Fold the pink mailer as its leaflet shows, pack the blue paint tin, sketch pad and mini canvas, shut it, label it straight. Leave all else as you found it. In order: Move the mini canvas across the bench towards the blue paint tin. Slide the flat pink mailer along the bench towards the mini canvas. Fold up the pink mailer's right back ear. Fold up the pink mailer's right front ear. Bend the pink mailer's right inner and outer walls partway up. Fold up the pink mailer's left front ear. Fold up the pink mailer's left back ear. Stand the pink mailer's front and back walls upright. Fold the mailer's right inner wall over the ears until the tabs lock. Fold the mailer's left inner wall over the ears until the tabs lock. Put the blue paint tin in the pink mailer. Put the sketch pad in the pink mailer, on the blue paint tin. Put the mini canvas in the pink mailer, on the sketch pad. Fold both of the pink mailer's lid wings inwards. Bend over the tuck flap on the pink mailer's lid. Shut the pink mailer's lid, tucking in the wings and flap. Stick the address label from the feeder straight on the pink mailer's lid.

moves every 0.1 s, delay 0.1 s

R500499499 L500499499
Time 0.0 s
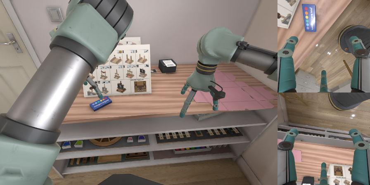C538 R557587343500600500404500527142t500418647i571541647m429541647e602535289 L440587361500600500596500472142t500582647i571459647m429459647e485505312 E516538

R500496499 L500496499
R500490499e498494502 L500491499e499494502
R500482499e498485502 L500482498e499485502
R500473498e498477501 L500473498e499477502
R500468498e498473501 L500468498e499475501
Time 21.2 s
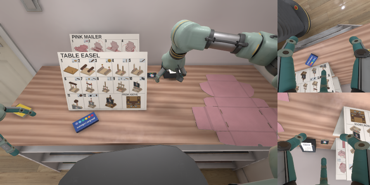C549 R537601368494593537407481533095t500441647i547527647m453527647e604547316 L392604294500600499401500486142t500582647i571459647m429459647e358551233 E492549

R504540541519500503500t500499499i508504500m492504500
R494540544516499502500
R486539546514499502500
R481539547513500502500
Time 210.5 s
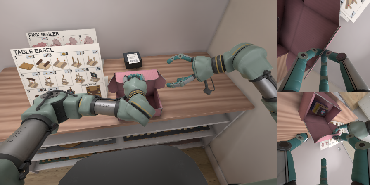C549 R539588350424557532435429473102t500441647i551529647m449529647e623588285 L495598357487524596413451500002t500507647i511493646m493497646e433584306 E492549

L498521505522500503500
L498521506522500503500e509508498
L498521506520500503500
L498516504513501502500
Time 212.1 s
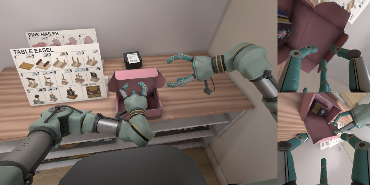C549 R539587350424557532435429473102t500441647i551529647m449529647e623588285 L496605348488518598412453498046t500532646i525486646m472484646e434596299 E492549

L483489494487503484500t500496500m504503500
L481488496487503482500t500496500
L481488496487503482500
L482488496487504482500
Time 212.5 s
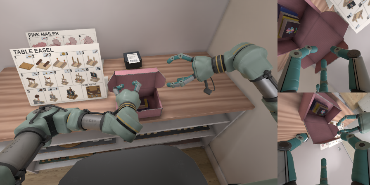C549 R539588350424557531435429473102t500441647i551529647m449529647e623588285 L490602345497536593404473508042t500529646i525486646m475485647e425594298 E492549

L482488496488504482500e463477497
L482488496488503482500e461475496
L482488496488503482500e460476492
L482488496487503482500e460479488
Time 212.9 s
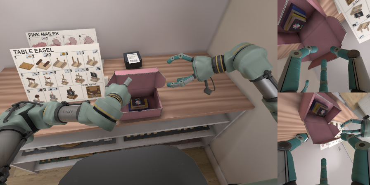C549 R539588350424557531435429473102t500441647i551529647m449529647e623588285 L485599344511549587401496515041t500528646i525486646m475486646e412588297 E492549

L481489496487504483500
L481489496487504483500
L481489496488504482500
L482489496488504482500
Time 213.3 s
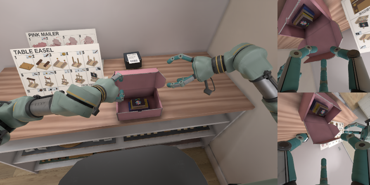C549 R539588350424557532435429473102t500441647i551529647m449529647e623588285 L479596343526558577404521517041t500528646i525486646m475486646e398581292 E492549

L482489496487504482500
L482489496487504482500
L482489496487504482500
L482490496488504482500
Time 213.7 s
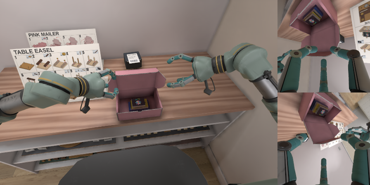C549 R539588350424557531435429473102t500441647i551529647m449529647e623588285 L473593341543562566412544517041t500528646i525486646m475486646e385576282 E492549

L482490496488504482500
L482490496487503482500
L483489497488503483500
L488492498492502488500
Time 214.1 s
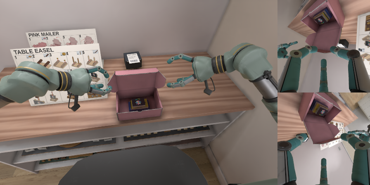C549 R539588350424557532435429473102t500441647i551529647m449529647e623588285 L467589340559560554425565511041t500528646i525486646m475486646e376573273 E492549

hold
hold
hold
hold
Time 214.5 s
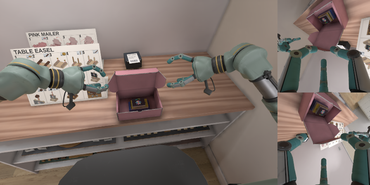C549 R539588350424557532435429473102t500441647i551529647m449529647e623588285 L465588340565557550430571509041t500528646i525486646m475486646e373572269 E492549

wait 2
L501499499
hold
L501499499
hold
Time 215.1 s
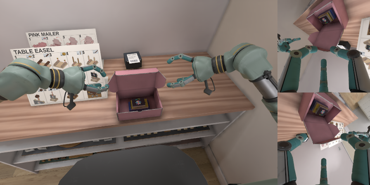C549 R539588350424557532435429473102t500441647i551529647m449529647e623588285 L465588340565557550430571509041t500528646i525486646m475486646e373572269 E492549

hold
R497498509493500499500t500503500i498499500m502499500e490495518 L500498509492499500500t500509500i508495500m492496500
R495497518485501497500t500509500i490494500m510494500e483488532 L500498519485498499500t500518500i515491500m485491500
R493496527480502496500t500503500i497498500m503498500e477480543 L500496528480498499500t500524500i522488500m478488500
R492497528479503495500t500509500i489494500m511494500 L499497530479498499500t500520500i518490500m482489500
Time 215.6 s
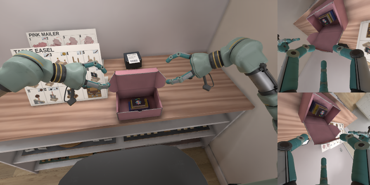C549 R538587355426562525434428481091t500446647i546527647m454527647e621587290 L465588344564562545430572500063t500540646i533481647m466481647e375570273 E492549

R492497527479503495500t500497500i503502500m497502500 L499496529479498499500m488493500
R492496526479503495500 L500496527479498499500
R493495525479503496500 L500495526479498499500
R493496526480503496500 L500496527479498499500i501499500
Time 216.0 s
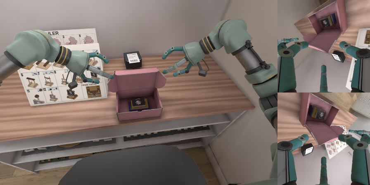C549 R535587364430571510429430503092t500445647i547527647m453527647e612577303 L465587354565571528432570479095t500556646i548473647m452472647e382564283 E492549

R493497526480503496500 L499496528479497499500
R492499526481502495500 L501498527480497499500
R488504520484502496500 L506504522484498500500
R483511512489501497500 L513512515489498500500
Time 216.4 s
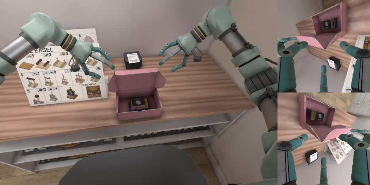C549 R533587373434575493426437522095t500444647i548528647m452528647e600568315 L465587364565575510434563460096t500556646i548472647m451472647e393557295 E492549

R478520502494501499500 L519520508494499500500
R477523497 L521524503
R480521495 L519522501
R485515496 L514516499
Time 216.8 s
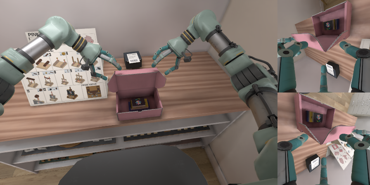C549 R526594375435575488425440528095t500444647i548528647m452528647e592568319 L472594367565576505434560454096t500556646i548472647m451472647e403558300 E492549

R491508497 L508508499
hold
hold
hold
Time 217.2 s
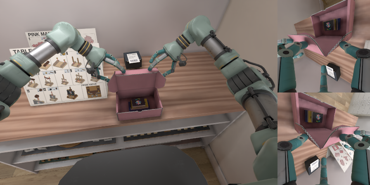C549 R523597374435575488425440527095t500444647i548528647m452528647e590571319 L475597367565576505434560454096t500556646i548472647m451472647e405561301 E492549

R499500496500500499500t500504500i497498500m503498500 L501501496501500501500t500496500i497502500m503502500
R498502493501500498500t500512500i490494500m510494500 L503502493t500488500i490506500m510506500
R498503491501500497500 L504503492500500503500
R497502491502500497500t500510500i490494500m510494500 L504503492500500503500t500490500i490506500m510506500
R497502492502499496500t500499500i490494500m510494500 L504502493500500504500t500489500i490507500m510506500
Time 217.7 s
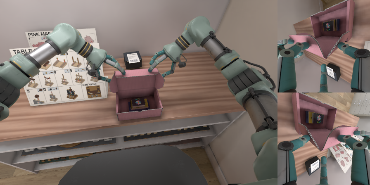C549 R522598373437577489424441527080t500451647i542524647m459524647e591572318 L476599366564577505433559455082t500549647i543475647m458476647e404562301 E492549

R497502493502499496500i490494500m511494500 L504502494501501504500t500501500i490507500m511506500
R497502494501499495500t500506499i494496499m506497499 L503502495501501505500i490507500m509505500
R497502495501500495500t500509498i496497498m504498498 L503502496501501505500i501500500m505503500
R497502497501500495500t500511499i495497498m504498498 L503503497500500505500t500492499i493504498m506504498
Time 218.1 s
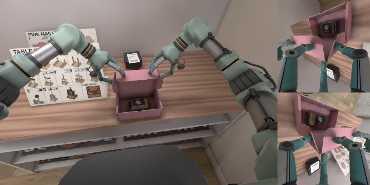C549 R522599371441580490421444525064t500453647i533519647m470518647e592572318 L477600364560580505430556456064t500546647i534480647m470482647e404561301 E492549

R497501498502500496500t500509499i494496498m504498499 L503502498500500505500m505503498
R497502498502499495500 L502502498500500505500i492505498
R497502498502500495500t500507499i495496499m503498499 L501502499500500505500t500493499i493505498m504502499
R497502498501500495500t500506499m503498500 L502502499500500505500t500494499m504502499
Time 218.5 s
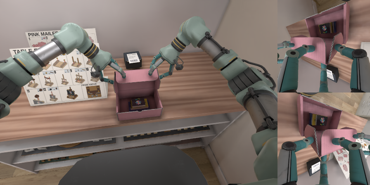C549 R521601370446583491418449524052t500461646i528517645m473516645e591571319 L478601364555583505426551456053t500541646i529482646m475486645e406559302 E492549

R497501498501500496500t500506499i497497500m503498500 L502501499500500505500t500494499i495504499
R498501498501500497500t500506499i497497500m503498500 Lm504502499
hold
R499500499t500506499i497498500m503498499
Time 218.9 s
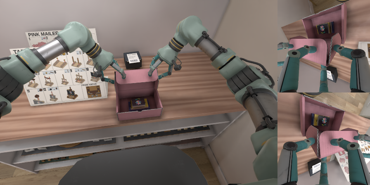C549 R520602370450586492415453523045t500465646i525515645m476514645e590570320 L478602364550586505424547456047t500538646i526485645m477487645e408557304 E492549

Ri497497500 Lt500495499m505502499
Lt500493499i496503499m507503498
Lt500492499i495503499m508504498
Lt500492498i493504498m509505497
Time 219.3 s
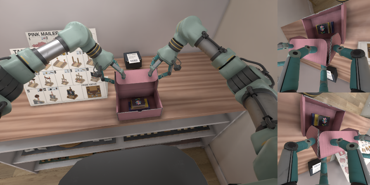C549 R520602370451587492415453523043t500466646i524515645m477513645e590570320 L478602364550587505423547456045t500537646i525486645m478487645e408557304 E492549

R499499499 Lt500492498i492504498m510506496
Lt500492498i491504497m512506496
Rt500506499i497498499m503498499 Lt500492498i490504497
Li491503497
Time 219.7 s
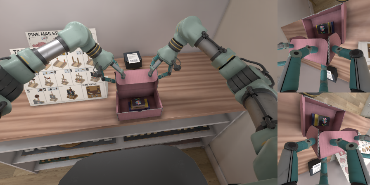C549 R520602370451587492415454523042t500466646i523513645m478513645e590570320 L478602364550586505424547456039t500533645i523487645m479488644e408557304 E492549

Lt500497499i495500499m507503498
Lt500499500i498498500m504501499
Ri498500500 Lt500501501i500497501m503500500
Rt500505499i499501500m501498500 Lt500502501i501497501m501499500
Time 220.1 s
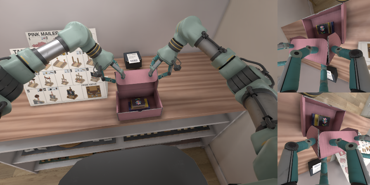C549 R521602370451587492414454523041t500467646i523513645m478514645e590570320 L478602364550586505424547456038t500532645i522488645m479488645e408557304 E492549

Rt500504499i500501500m500498500 Lt500502500i502497501m500499500
Rt500503500i501502501m499498501 Lt500502500i503499501m499499500
Ri502502501 Lt500502500
Ri501502501m500499500 Li501501500m501500500
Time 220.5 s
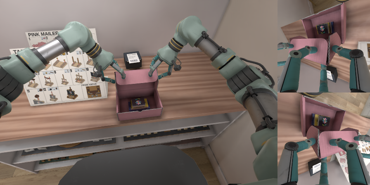C549 R521602370451587492414454523042t500466646i523513645m477513645e590570320 L478602364550587505423547456043t500534646i524485646m478487645e408557304 E492549

Rt500502500 L500500499t500498500i497502499m504502499
Ri501501500m500501500 Lt500497499i495503498m505503498
Rm499501500 L500500498501500500500t500495500i494503498m506503499
R499501492506500501500t500501499 L501502492506500501500i493503498
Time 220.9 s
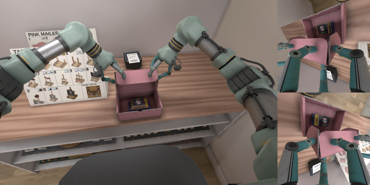C549 R521602370451587492415454523044t500466647i525515646m477513645e590570320 L478602364550587505423547456043t500535646i525485646m479488645e408557304 E492549

R501504483513500502500t500501500m498501501 L502505483513500502500
R502508474519500503500 L504510474519500503500t500498499i494502498m505501498
R503511469521500503500t500503500i498498500m502499500 L504514469521500503500t500500499i496501499m503500499
R502516468521500503500t500504499i497498499e528535468 L504518468521500503500t500501500i497500500m502499500
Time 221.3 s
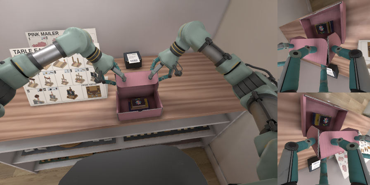C549 R521603366450586503415450517046t500466646i526515646m475514646e597574315 L479603360548586516422550462041t500533646i525485646m479488645e401559300 E492549

R502519469520500503500t500503499i498498499e525537465 L504522470520500502500t500502501i498500500m500500501
R501523472520500503500i499499500m500500499 L504525472520500502500t500500501i496501499m502502500
R501525474520500503500t500501500m499501500 L504527474519500502500i496500499
R501527476519499503500i500501500m498501500 L504529476519500502500t500499500i499502500m500501500
